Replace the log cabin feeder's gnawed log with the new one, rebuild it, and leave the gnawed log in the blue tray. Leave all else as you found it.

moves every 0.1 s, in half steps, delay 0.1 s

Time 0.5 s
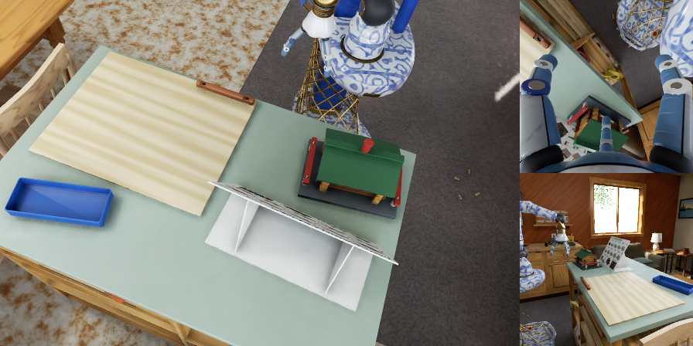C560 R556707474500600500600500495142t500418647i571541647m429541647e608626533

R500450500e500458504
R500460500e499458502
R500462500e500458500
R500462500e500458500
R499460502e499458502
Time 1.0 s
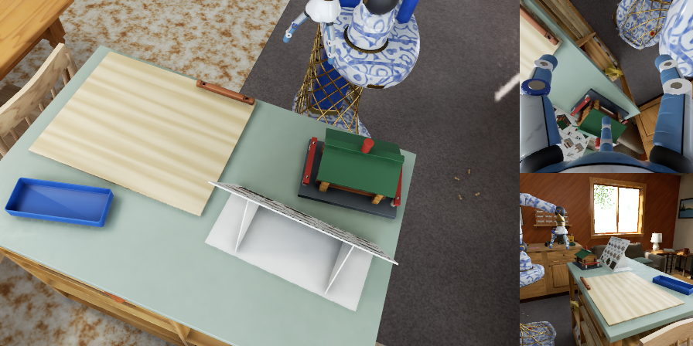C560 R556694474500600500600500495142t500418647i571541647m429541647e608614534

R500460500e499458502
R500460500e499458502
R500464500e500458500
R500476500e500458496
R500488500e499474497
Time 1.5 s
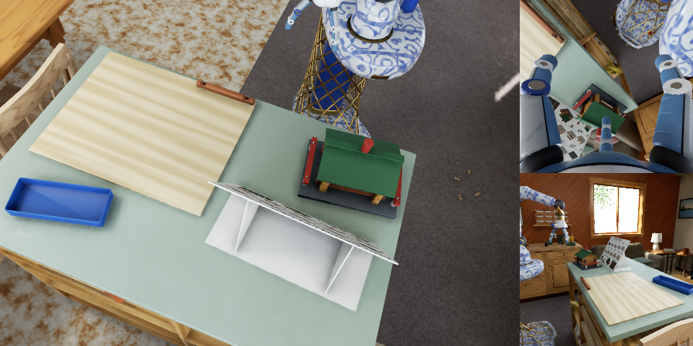C560 R556683474500600500600500495142t500418647i571541647m429541647e608603534

hold
hold
hold
hold
R510504490500508500500t500502500i499499500m501499500
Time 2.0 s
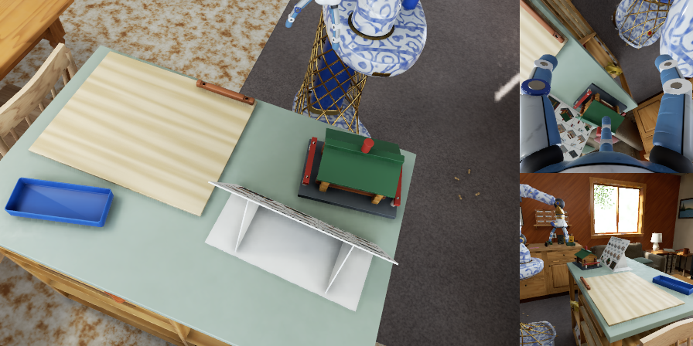C560 R556682474500600500600500495142t500418647i571541647m429541647e608600533

R524508479500518500500t500507500i494497500m506497500
R539512469500528500500t500512500i490494500m510494500
R546514464500534500500t500511500i490495500m510495500
R548514461500536500500t500508499i491495499m509495499
R549514459498538499500t500506500i491495500m509495500
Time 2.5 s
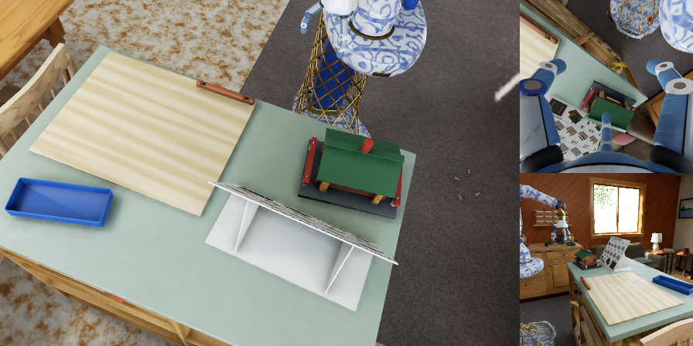C560 R565684467500600501596501473122t500431647i560535647m440535647e609599532

R549514459498538499500t500505500i491494500m509494500
R550514462498536499500t500506500i490494500m510494500
R549512459500536500500t500507500i490494500m510494500
R549514459500538500500t500508500i490494500m510494500
R549514459498538499500t500508500i490494500m510494500
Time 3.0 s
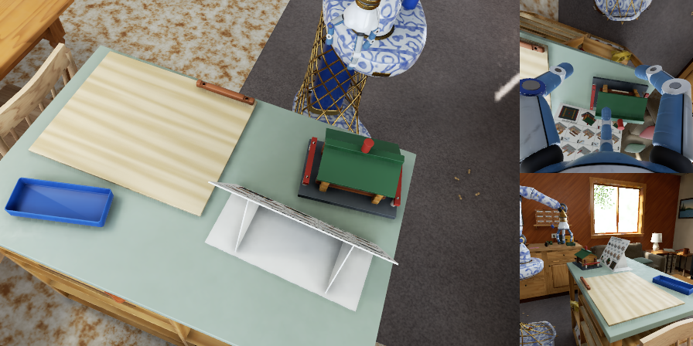C560 R578688456499600501581501441093t500441647i545526647m455526647e611600526

R550514462498536499500t500508500i490494500m510494500
R550514462499536497500t500508500i489494500m511494500
R549514459499538497500t500508500i491495500m509495500
R549514459498538499500t500511500i495497500m505497500
R549514459498536499500t500512500i497498500m503498500
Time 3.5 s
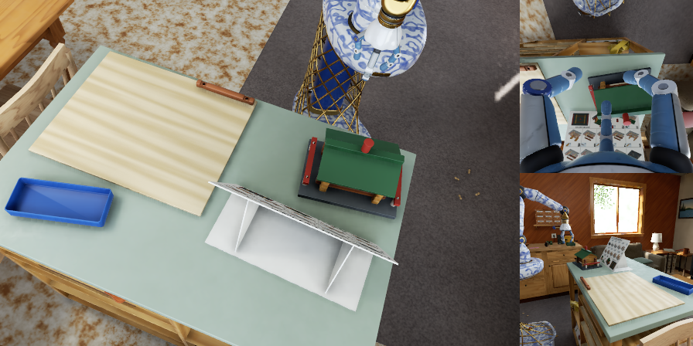C560 R591691445500600501556500417062t500454647i531518647m469518647e614600518

R548514461500536500500
R548514461500536500500t500505499i490494497m510494497
R551514460498538499500t500502500i499500500m501500500
R548514461498538499500t500504499i497498499m503498499
R549514459498536499500t500502500i504503501m496503501
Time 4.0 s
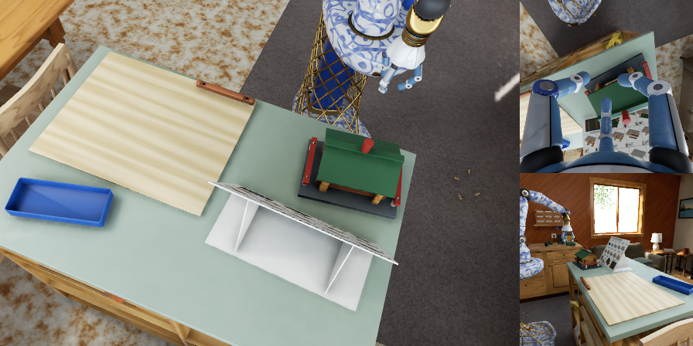C560 R604694434500600500524500403046t500465646i525515646m475515646e618602509

R549514459498536499500
R550514462498536499500
R548512461498536499500
R544512463500534500500m499500500
R540512467500530500500
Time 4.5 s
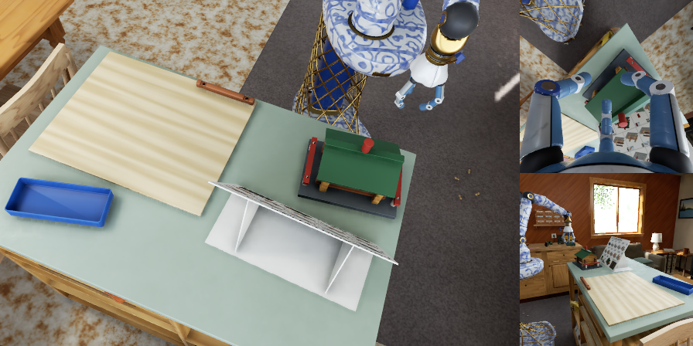C560 R617697423499600500490500400050t500467646i528517646m472517646e625606500

R527510477498522499500
R514506487498512499500
hold
R503502499
hold
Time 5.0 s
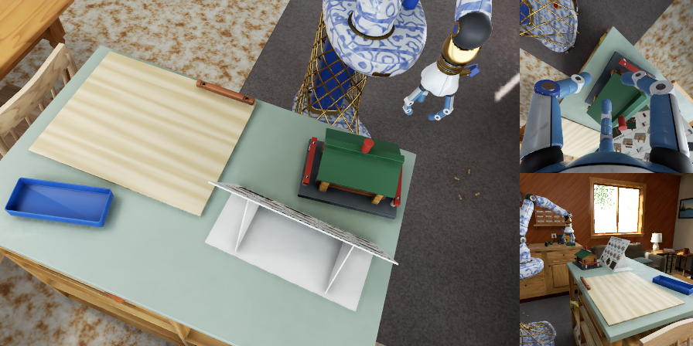C560 R623699419500600500476500403050t500467646i528517646m471516646e628609495

hold
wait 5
R500504500 B502497500
B509489500
B518477500
B526467500
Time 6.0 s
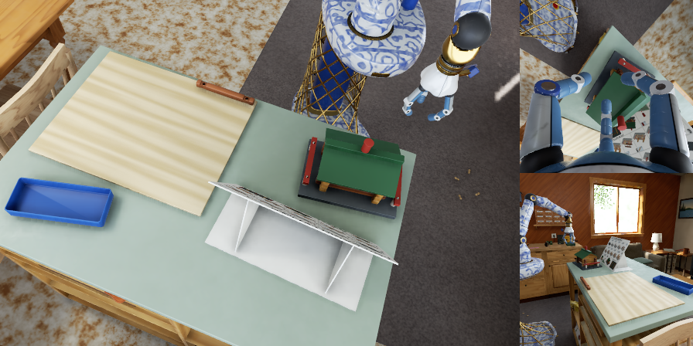C560 R621699418499600500477500403050t500467646i528517646m471516646e626609494

R494502499 B531459500
B535455500
B536454500
B533457500
B528464500
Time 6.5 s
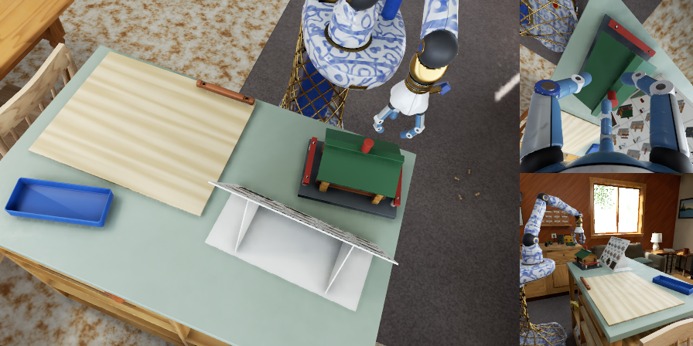C560 R598699401500600500477500403050t500467646i528517646m471516646e604609478

B521473500
B512484500
hold
hold
hold
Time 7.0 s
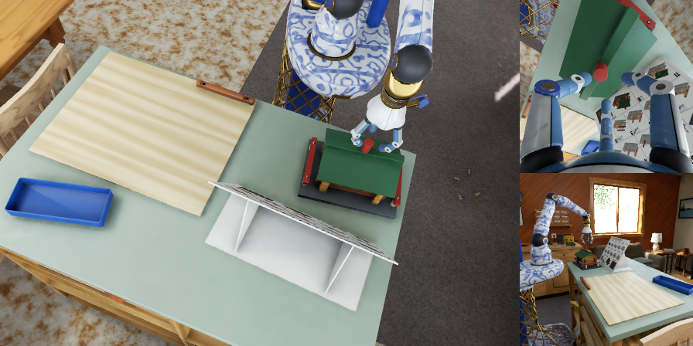C560 R586699393500600500477500403050t500467646i528517646m471516646e592609469

hold
R500502500
hold
hold
hold
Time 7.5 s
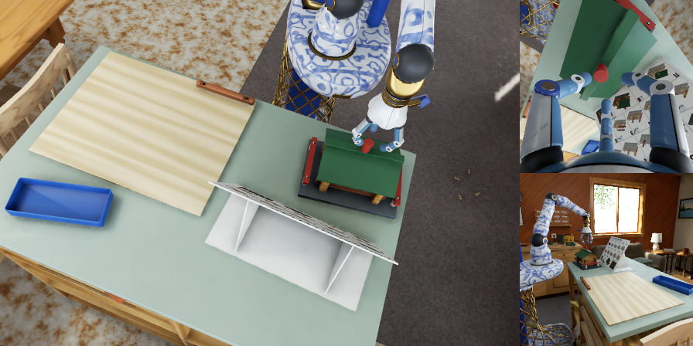C560 R586699393500600500477500403050t500467646i528517646m471516646e592609469

R501520505
R502538508
R501552505
R501560503
R500556500
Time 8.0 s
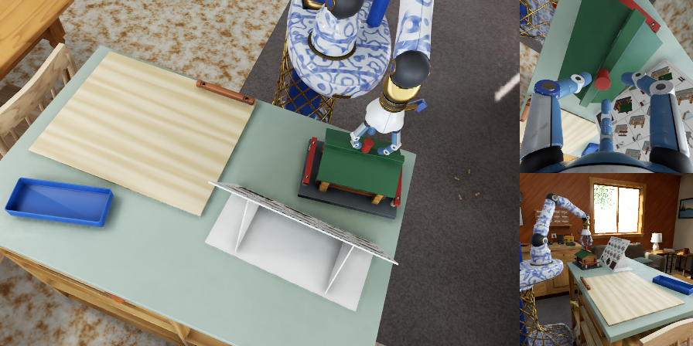C560 R586705394500600500476500403050t500467646i528517646m471516646e593610468

R501546503
R501532505
R500522507
R500512507
hold
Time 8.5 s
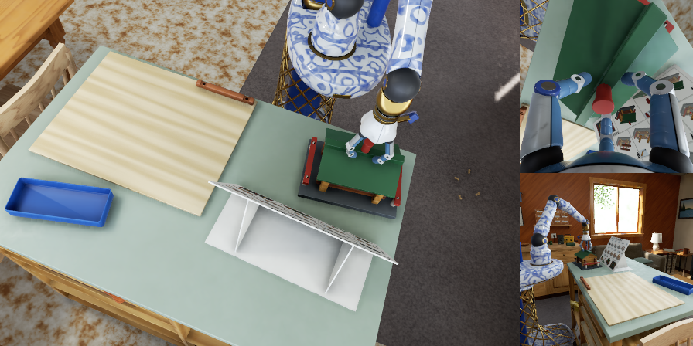C560 R587716395500600500477500403050t500467646i528517646m471516646e594612464

hold
Ri500499500
Rt500509500i494495500m507496500
Rt500508503i492493500m508494500
Rt500508503m508495501
Rt500509502i492493500m508494500
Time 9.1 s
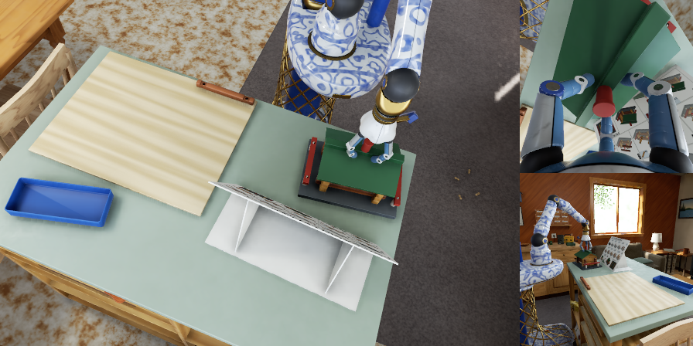C560 R587716395500600500477500403041t500473647i525515647m475515647e594612465

Rt500513499i492492499m507494499
Rt500515498i494493498m506494498
Rt500516496i496494496m502495496
Rt500519494i501495497m497497497
Rt500522491i505495498m493497498
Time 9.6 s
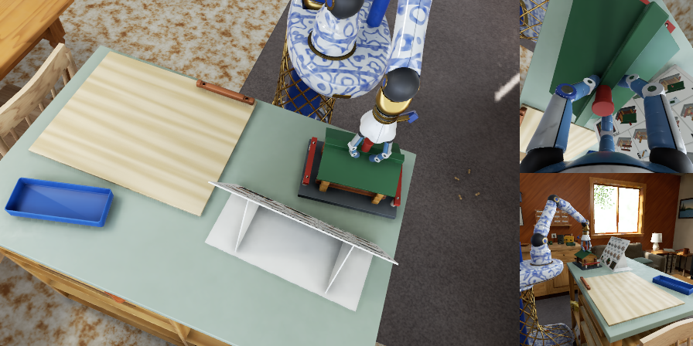C560 R587716395500600500477500403030t500481651i521514648m480514648e594612465

hold
hold
hold
hold
hold
R499486497
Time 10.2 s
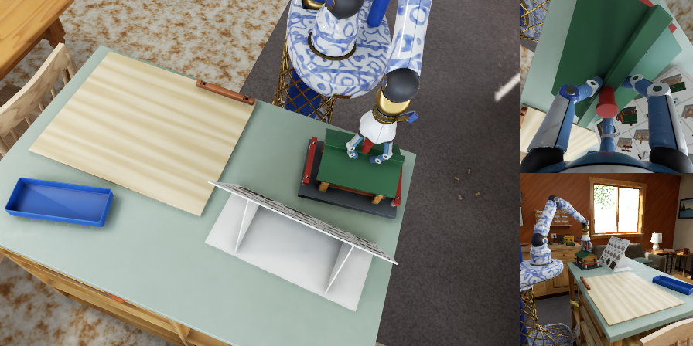C560 R587716395500600500476500403033t500485650i523518647m476518646e594612465

R499466497
R499444502
R493434505
R461450517
R423474530
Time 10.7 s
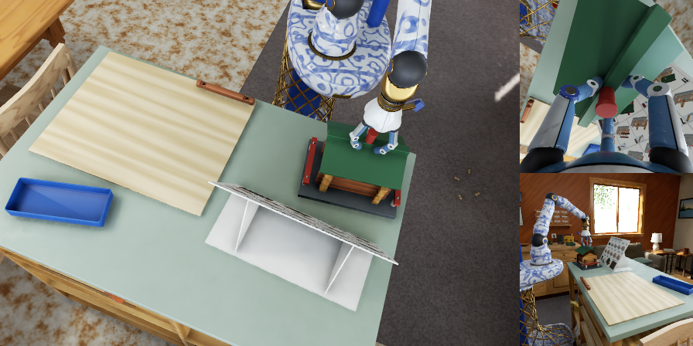C560 R585704396500600500477500403033t500486650i523518647m476519646e592609469

R401494540
R394506543500500500500
R395512541
R395516541
R397518542
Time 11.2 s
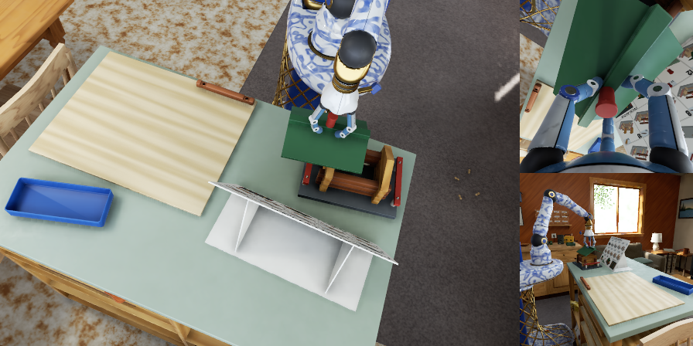C560 R559704407500600499477499403033t500486650i523518647m476519646e583605476

R396518544499500502500
R394518543
R395520541
R395522541
R395522541e471510479
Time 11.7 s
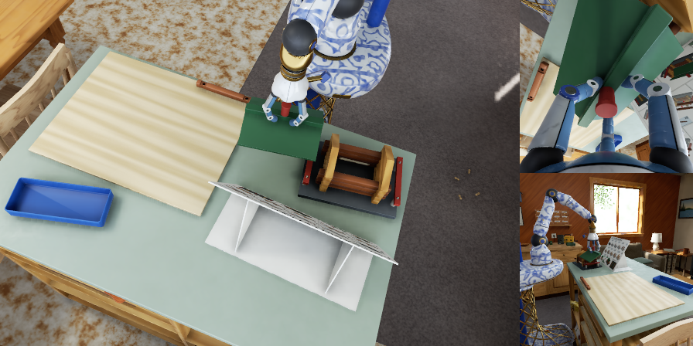C560 R531709418500600499477499403033t500486650i523518647m476519646e575605475

R397522542499500502500e468514475
R397522542
R395522541499502502500
R395522541
R397524542499500502500
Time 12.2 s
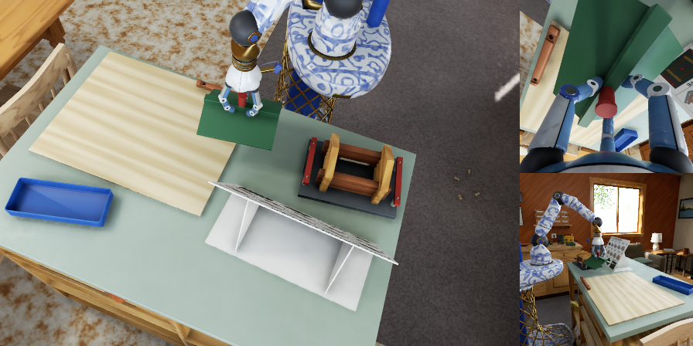C560 R503714430500600498476499403033t500486650i523518647m476519646e564610468

R397524542
R397524542
R398526541
R397526542
R398526541498500503500
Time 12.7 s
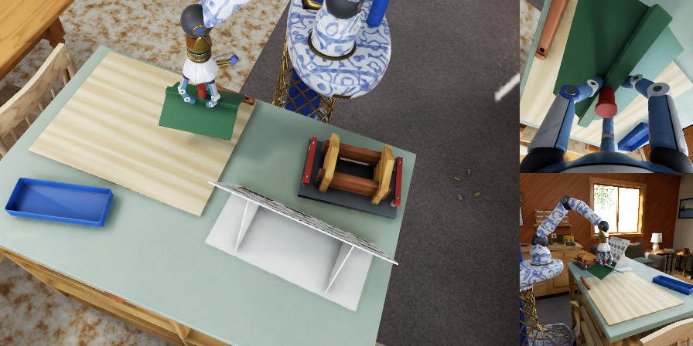C560 R475721441501600498477498403033t500486650i523518647m476519646e546619463

R398526541
R398526541
R398528541
R399530539497502501500e427568515
R414540534
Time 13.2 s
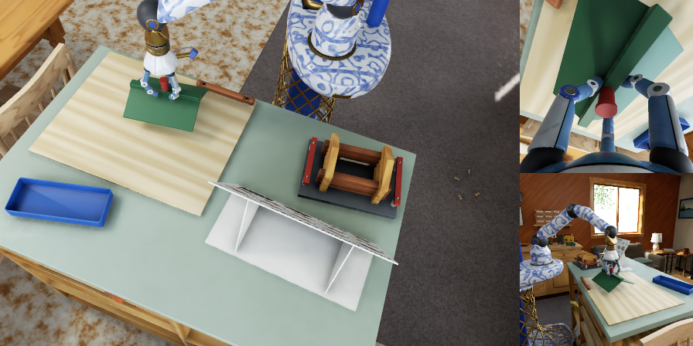C560 R448728453500600498477498403033t500486650i523518647m476519646e525633465

R434548527
R464544514
R487534502
R499518497
R501506498
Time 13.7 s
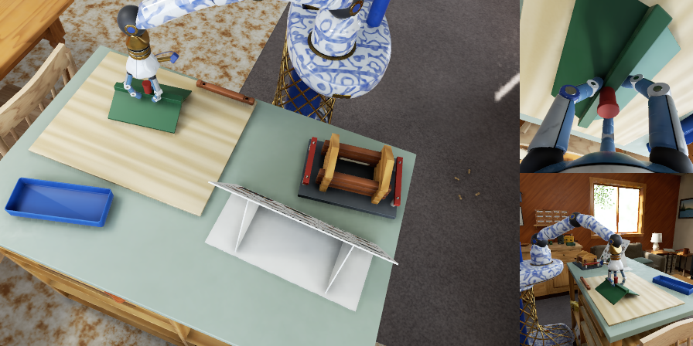C560 R436738458500600497476497403034t500486649i523519647m476519646e512648468

R501504498499500502500
hold
Rt500507497i499492500m502491501
Rt500507496m502492500
Rt500503499i500497500m500497500
Rt500501500i501501500m499501499
Rt500500499i502501499m498501499
R501504498t500499499i503501499m497501499
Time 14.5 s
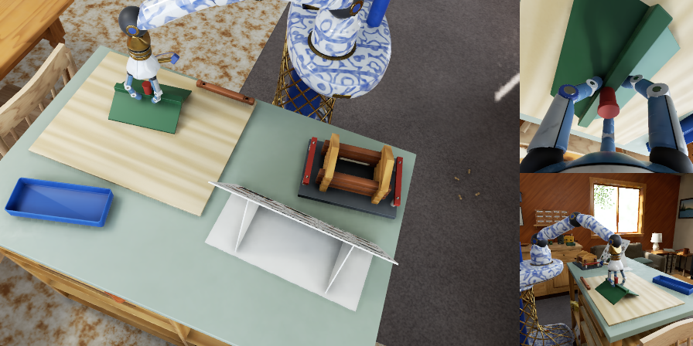C560 R436738457499600497476497403035t500485650i523520647m476520647e512647468

R500502496t500498500i504501500m496501500
R500498496t500494499i507502500m493502500
R499482495t500485497i510503500m489503500
R498460492t500481497i509501500m490502501
R499430495t500488499i505499500m494500501
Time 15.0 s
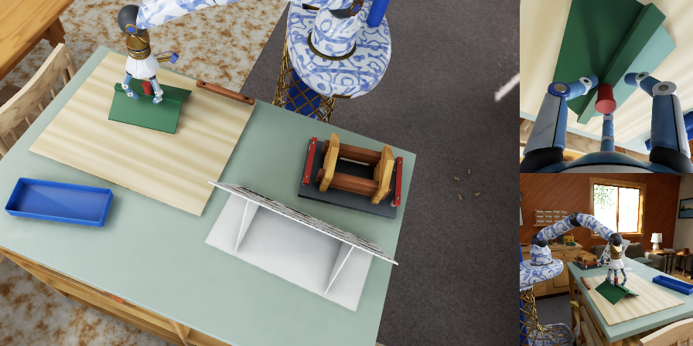C560 R436735456499600497476496403054t500473647i532522647m467523646e513647468

R504408498500498500500t500497500i500498500m499498500
R524406491500488500500i498498500m502497500
R548416481502478501500i497497500m503497500
R573438470502472501500i496497500m503498500
R591456462502470501500i496497500m504498500
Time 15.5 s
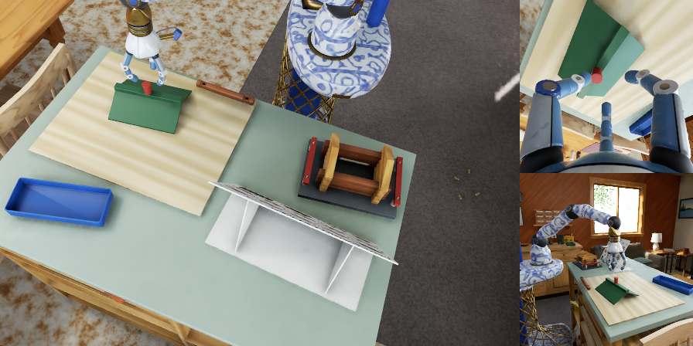C560 R442712453498600497487496401058t500467647i533519647m466520647e520635469

R603470458503468499500i496498500m504498500e584434491
R606476457503466499500m504497500e584442495
R606482457503466499500m503498500
R606484457503466499500
R606486457503466502500
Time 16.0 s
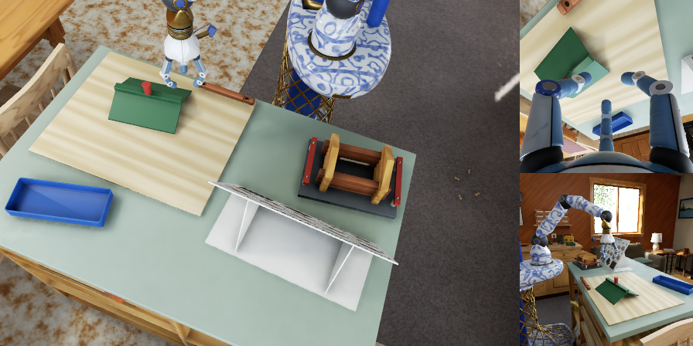C560 R469705442498600497517498401051t500467647i528517647m471517647e542618468

R607490455503466502500
R608492456503466499500
R606492457503466499500
R606494457503466499500
R606496457503468499500
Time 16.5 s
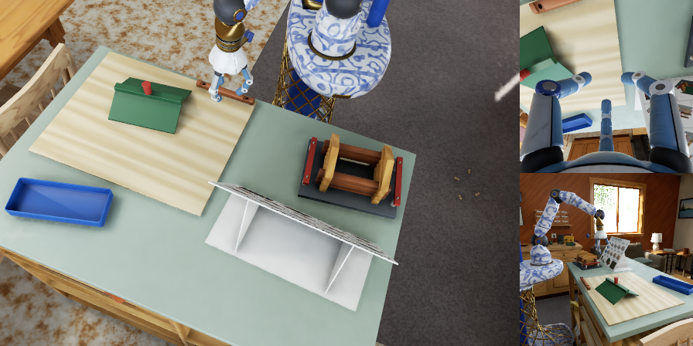C560 R498701430496600499547500412050t500467647i528517647m471517647e559608474

R606500457503468499500
R606502457503466499500
R606502457503466499500
R606504457503468499500
R606508457503468499500
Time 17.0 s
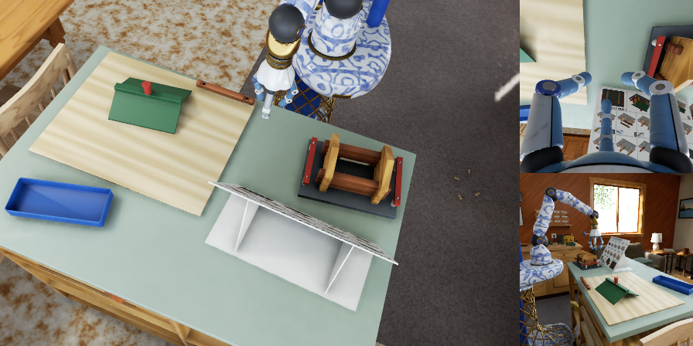C560 R526701418496600500572503430050t500467647i528517647m471517647e569604479

R604510456503466499500
R603514458501466498500
R603520458501468498500
R603528458503468499500
R597536459502468501500
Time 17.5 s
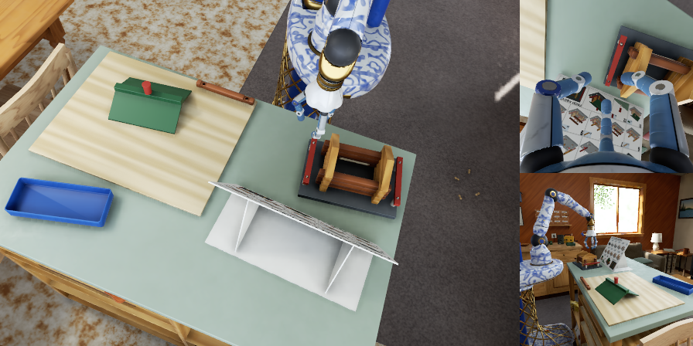C560 R554704406495600501589505455050t500467647i528517647m471517647e575605476

R581550468500468500500
R560560477501472498500
R533552487501484498500e515516470
R512536495
R500518500
